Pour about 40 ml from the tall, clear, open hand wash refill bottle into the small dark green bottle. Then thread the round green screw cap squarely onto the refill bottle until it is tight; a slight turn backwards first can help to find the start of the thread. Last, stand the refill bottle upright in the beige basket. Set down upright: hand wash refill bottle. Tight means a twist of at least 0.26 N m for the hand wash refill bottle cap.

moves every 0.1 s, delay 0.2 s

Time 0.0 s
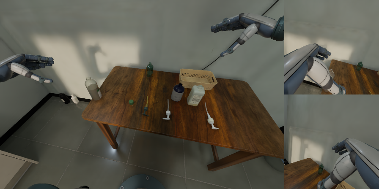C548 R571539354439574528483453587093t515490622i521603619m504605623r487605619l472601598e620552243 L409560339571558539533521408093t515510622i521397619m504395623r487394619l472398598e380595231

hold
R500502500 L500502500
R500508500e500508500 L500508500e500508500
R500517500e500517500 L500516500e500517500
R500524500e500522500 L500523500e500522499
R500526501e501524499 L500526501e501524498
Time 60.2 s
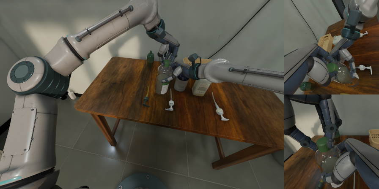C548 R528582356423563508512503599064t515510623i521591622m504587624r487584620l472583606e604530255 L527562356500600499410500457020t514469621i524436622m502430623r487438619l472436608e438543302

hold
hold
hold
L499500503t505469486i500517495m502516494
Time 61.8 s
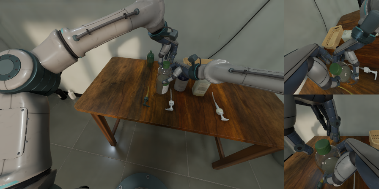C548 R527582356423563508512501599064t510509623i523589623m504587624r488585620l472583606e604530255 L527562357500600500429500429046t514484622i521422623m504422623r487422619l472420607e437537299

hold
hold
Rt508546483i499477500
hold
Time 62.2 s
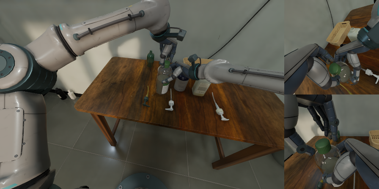C548 R527582356423563508512501599064t513509623i522589623m504587624r488584620l472583606e604530255 L527562357500600500439500421045t515483622i521422623m504422623r487422619l472420607e438533296

hold
hold
L500500499
hold
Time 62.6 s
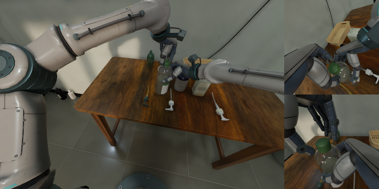C548 R527582356423563508512501599064t515509623i521588623m503586624r487583620l472583606e604530255 L527562357500600500439500421045t515482622i521422623m504422623r487422619l472420607e438533296

hold
L500499499t500496501i500506500m500507500r500506500l500506501
Lt500490501i500512500m500513500r500512500l500512501
L501499499t500489500
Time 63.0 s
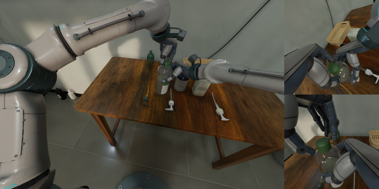C548 R527582356423563508512501599064t516509623i521589623m503586624r487583620l472583606e604530255 L527562357500600500439500421045t515482622i521423623m504422623r487422619l472420607e438533296

L501499499t500495500l500505500
Lt501494498i500504499m500502499r501506500l500506500
Lt502480493i500511497m501505497
Lt504470487i500517495m501509496
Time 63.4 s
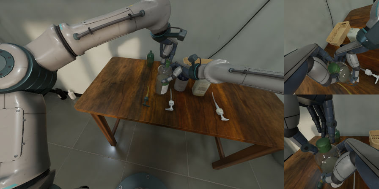C548 R527582356423563508512501599064t516509623i521588623m503586624r487583620l472583606e604530255 L527562356500600500439500421028t515476623i521432623m503433624r487434619l472432608e438533296

L500499499500501500500t503472489r500501500
L500499499500503500500t504471488i499519495m500510497r500501500l500501500
L500499500500505500500
L500499500500507500500t503474489
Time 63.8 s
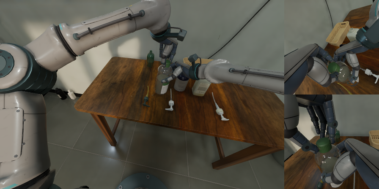C548 R527582356423563508512501599064t516509623i521589623m503586624r487583620l472583606e604530255 L527562356500600500438500422025t515473622i522432623m504433623r488438619l472436608e438533296

Rt503546482m501483497r500495499 L500499499500507500500t502477491i499517496m501509497
Lt501480493i499515497m501508498
Lt501483494i499514497m501507498
Lt500485495i500512498
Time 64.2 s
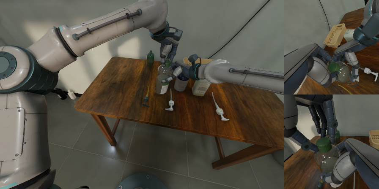C548 R527582356423563508512501599063t516509623i521588623m504586624r487583620l472583606e604530255 L527562356500600500431500427025t516472622i521431623m504433623r488439619l472437608e437535297

Rt502546482r500494500 L500500500t499488496i500511498m501505498
Lt499485495i500513497m501506497
Lt501471488i499521494m501510496
Lt504460479i499527491m501514495
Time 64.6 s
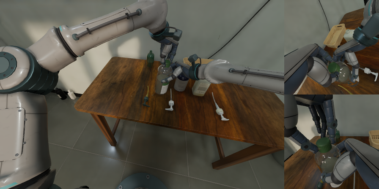C548 R527582356423563509512501599063t516509623i521589623m504586624r487582620l472583606e604530255 L527562356500600500431500427025t516473622i521432623m504434623r488439619l472437608e437535297

Lt504459478
L500499499500502500500t504459478i497529490m500516494r500502500l500502500
L500499499500506500500
L500499500500510500500m501517493e499510507
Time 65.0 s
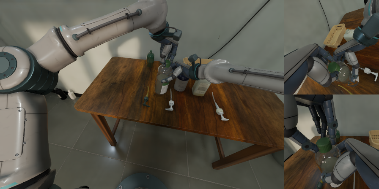C548 R528582356423563509512501599063t516509623i521589623m504586624r487582620l472583606e604530255 L527562356500600500431500428023t516471621i525433623m504433623r488439619l472437608e437535297

L500499500500514500500
Rt501546482m500482497r501494500 L500500500500515500500t504462480i490522492
L500499500500512500500t503464481
L500499499500509500500t502466483i493523492m502516494
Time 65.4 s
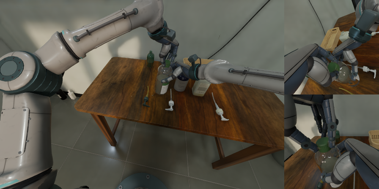C548 R528582356423563509512502599063t517509623i521589623m504586624r487582620l472583606e604530255 L527562356499600500420500440020t518470621i529438622m503434623r488441619l472439608e437539299

L500499500500506500500t501467484i500523493m503514494
L500499500500505500500t500469486i501522494m503515494
L500500500499505500500t499470487m503514495
Rt500546482i500476500 L500499500499506500500t497472488
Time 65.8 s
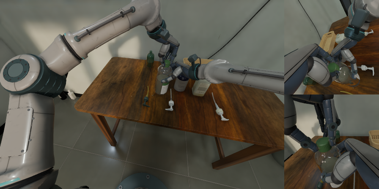C548 R527582356423563508512502599063t517509623i521589623m504586624r487582620l472583606e604530255 L527562356499600501413500450022t519471621i522433623m502434623r488441619l472439608e437541301

L500499499500510500500t496473488m502513495
L500499499500514500500i497521494m502512495
L500499499500513500500t494473489
L501499499500509500500t493468485i497525492m503513494
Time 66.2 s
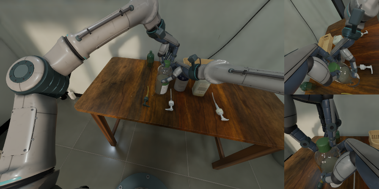C548 R527582356423563509513501599063t517509623i521589623m504586624r487582620l472583606e604529255 L527562356499600500408500460022t521471621i523433623m502435623r488441619l472439608e438543302

R500499499500500500500 L500500500500497500500t493467484i498526491
Rt499546482i500477500 Lt492467484
Lm502514494
hold
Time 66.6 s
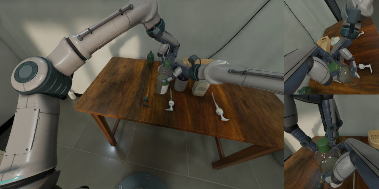C548 R528582356423563510514501599063t516509623i521589623m504586624r487582620l472583606e603529254 L527562356499600500407500464022t522471621i524433623m504435623r488441619l472439608e439544302

R500500500500498500500 L500500500
R500499500 L500500499500502500500t492464482i495526491m501515494
L500499499500505500500t491465483
L500499500500507500500t491466483i494525492
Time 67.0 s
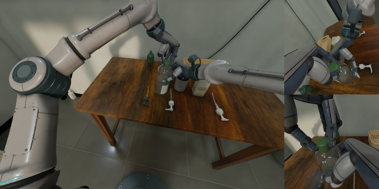C548 R528582356423563509513501599063t516509623i521589623m504586624r487582620l472583606e603529254 L527562356499600500407500464021t522471622i525435623m504435623r488441619l472439608e439543302

L500500500500507500500t490467484i492523492m503515493
Rt498546482 L500500499500506500500t490468485
L499500500500504500500t490470486i497521493
L499500501i501519494m501515494
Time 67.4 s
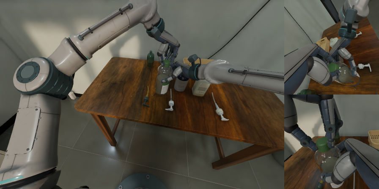C548 R528582356423563509513502599063t516509623i521589623m503586624r487582620l472583606e603529254 L527562356500600500404500471021t519471622i521435623m504434623r488441619l472439608e440544303

Lt492470486m501514494
hold
Lt495482493i499511497m501509497
Lt499497500i500502500m500502500
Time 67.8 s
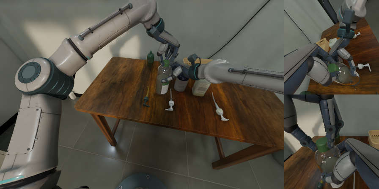C548 R528582356423563509513502599063t516509623i521589623m503586624r487582620l472583606e603529255 L527562356500600500404500473022t518472622i522436623m505433623r488441619l472439608e440545303

Lt500502500i500498500m500498500r500498500l500498500
Rt498546483r502495500 Lt499503500i500497500m500496500r500496500l500496500
Lt497508499i500493500m500492500r500488500l500492500
Lt496519499i499479500m500483500r500477500l500482499
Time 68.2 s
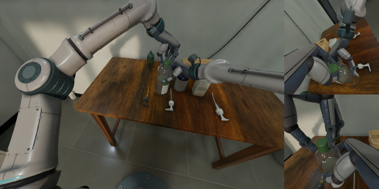C548 R527582356423564509513502599063t514509623i521589623m504587624r487583620l472583606e603529255 L527562356500600500404500473026t520474622i522434623m504432624r488440619l472438608e440545303

Rt503545483m501480497r501495500 Lt496526499i499469497m500481500r500476501l499477497
Lt498517499i499481498m500484499r500483500l499482496
Lt499506500i499495499r500489499l501490497
Rt508545483m499479496 Ll500493498
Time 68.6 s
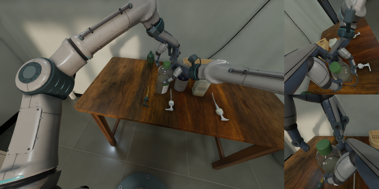C548 R527582356423563508512501599063t508510623i522589623m505588624r488586620l472583606e604530255 L527562356500600500404500473071t516496622i521408622m504413624r488415620l472416606e440545303

hold
Rt509545483 Lt500499500i500499500
Ll500499500
R500499500500501500500
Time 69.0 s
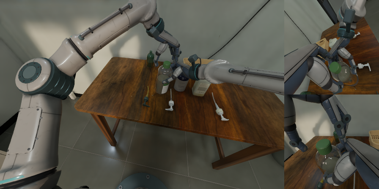C548 R527582356423563508512501599063t510510623i522589623m504587624r488586620l472583606e604530255 L527562356500600500404500474075t515498622i521408622m504407623r488407619l472408603e440545303

Rt508545483i499477500m500480497
R500499499 Li500498500
hold
hold
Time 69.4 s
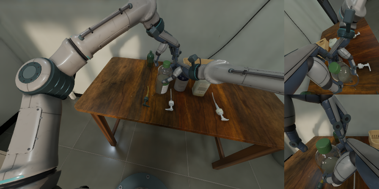C548 R527582356423563509513502599064t513509623i521589623m504587624r488585620l472583606e604529255 L527562356500600500404500474074t515497622i521408622m504407623r488407619l472407603e440545303

L500489500
L498478500
L490471498502498496500e493493496
R501498500 L480471496504495492500i500501500e472498494
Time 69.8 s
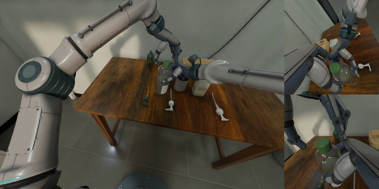C548 R527582356423563509513502599064t514509623i521589623m504587624r488584620l472583606e604529254 L527559356500600500404500474075t515497622i521407622m504407623r488407619l472407603e441544303

R503490503500501499500t506546483m500481497r500495500 L471482496505493489500
R508481507500503500500 L467494495507493487500
R515470511500505500500 L465500494507493486500
R519463513500506500500 L466500494507493486500
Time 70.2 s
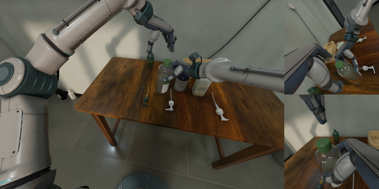C548 R529579357423563510514501599064t515509623i521589623m504586624r488584620l472583606e603529254 L518550355512599508407514467075t515497622i521408622m504407623r488407619l472407603e431542300

R521459515500507500500 L466500494507492486500e452523479
R523459517500508500500 L466501494507492486500
R526463520500509500500 L465502494506493486500
R529470522500510500500 L466501494506493487500
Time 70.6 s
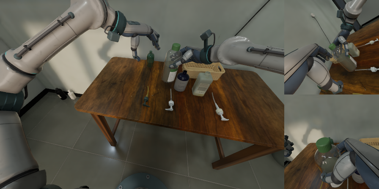C548 R537564363424563517524502597064t516509623i521589623m504586624r488583620l472583606e601525251 L504550353531593522417537459075t515497622i521408622m504407623r488407619l472407603e407551292

R534481525500511500500 L467501495507492487500
R537489528500512500500 L467502495507492486500
R537496528499513500500 L467502495507493486500
R537498529500513500500 L468502495506493487500
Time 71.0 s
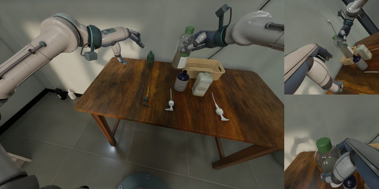C548 R551553374428563528538502592063t516509623i521589623m504586624r488583620l472583606e597522252 L489550351546581536432558455075t515497622i521408622m504407623r488407619l472407603e391560278

R538500529500513500500e492503518 L474501496505494490500
R539500530500513500500e492505520 L483501497504496493500
R538501529500513500500 L492501499
R537502529500513500500t503546482m500482497 L498500500500500499500
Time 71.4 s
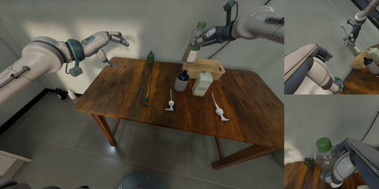C548 R568552388434564541555503584063t516509623i521589623m504586624r488583620l472583606e594522259 L477550350555569548448573456075t515497622i521408622m504407623r488407619l472407603e381568263

R536506529500513500500 L500500500
R535512528500513500500
R534519527500512500500
R532524525500511499500
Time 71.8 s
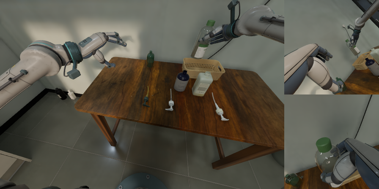C548 R584555401443564552570504572063t516509623i521589623m504586624r488583620l472583606e589526269 L476550350556567549449574456075t515497622i521408622m504407623r488407619l472407603e380569261

R531527524500511499500
R528527523500510500500
R522522518500508500500
R516515511500506500500
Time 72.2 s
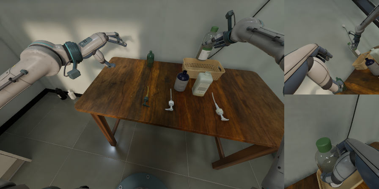C548 R599565412452565560580504560063t516509623i521589623m504586624r488583620l472583606e585534281 L476550350556567549449574456075t515497622i521408622m504407623r488407619l472407603e380569260

R508507505501504500500
Rt502546483i500476500
hold
hold
